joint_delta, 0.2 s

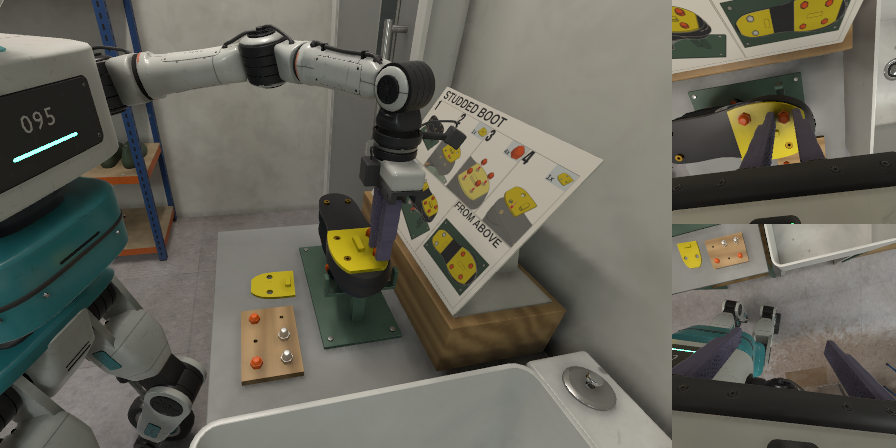R joints -17 129 76 110 -31 114 -114, 236 -229 446, 0 0 -100, 0 -100 0, 128. L joints 102 14 -100 57 104 -91 -119, 587 110 180, 0 -1 -100, 33 -95 1, 27. Torso joints 325. Base. Camera 549 -387 536, -7 84 -54, 99 12 6

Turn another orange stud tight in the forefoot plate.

L519496477496525504613500
